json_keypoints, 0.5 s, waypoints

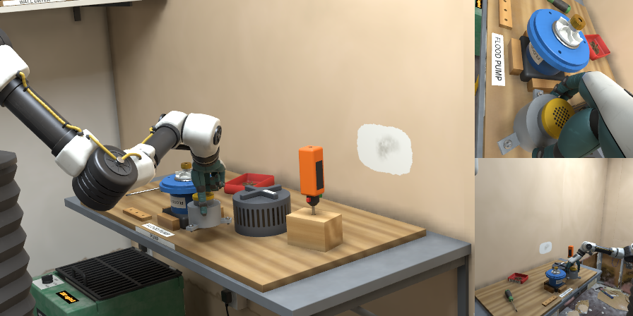R 451 -392 106, 0 0 -100, 89 45 0, 70, tips 15 3 125, 24 89 125, 6 89 125, -10 42 57, -22 42 52. Base. Camera -1112 -1277 640, 87 44 -23, 43 -90 -7
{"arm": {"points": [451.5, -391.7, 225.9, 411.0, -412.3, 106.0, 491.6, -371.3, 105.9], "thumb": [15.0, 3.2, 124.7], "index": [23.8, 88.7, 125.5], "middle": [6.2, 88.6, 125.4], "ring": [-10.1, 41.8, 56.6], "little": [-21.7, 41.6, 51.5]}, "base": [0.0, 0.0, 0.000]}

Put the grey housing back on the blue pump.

{"arm": {"points": [473.0, -372.9, 344.0, 445.1, -398.7, 224.1, 500.1, -346.8, 224.0], "thumb": [16.4, 26.0, 123.5], "index": [22.9, 77.6, 125.3], "middle": [6.2, 76.4, 124.1], "ring": [-10.3, 41.9, 56.5], "little": [-21.1, 41.1, 51.8]}, "base": [0.0, -0.1, 0.000]}
